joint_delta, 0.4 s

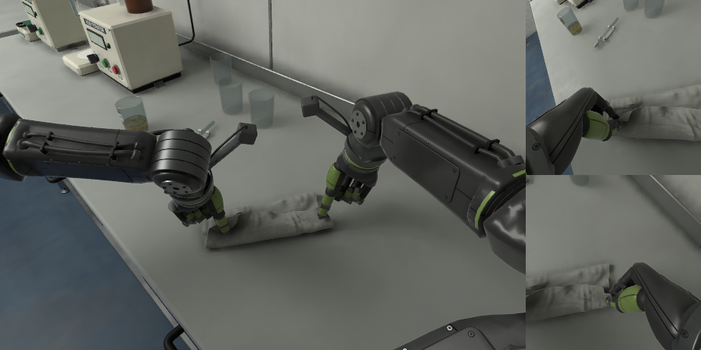R joints -16 123 18 102 122 -66 49, 427 -348 37, -29 39 -87, 84 -33 -43, 0, tips 14 40 125, 16 52 126, 6 43 68, -10 40 60, -21 40 55. L joints 118 -9 -93 86 94 -91 135, 396 -162 29, -8 -32 -95, -79 -56 25, 0, tips 16 -39 124, 18 -53 125, 7 -46 62, -10 -43 56, -22 -42 51. Torso joints 251. Camera 1 -266 489, 76 5 -65, 3 -100 -4

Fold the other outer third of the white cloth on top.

Rt502522492i504481493m500500496r500501497l500500497 L500500500500500500500501t501480492i501519491m500500500r500500499l500500499
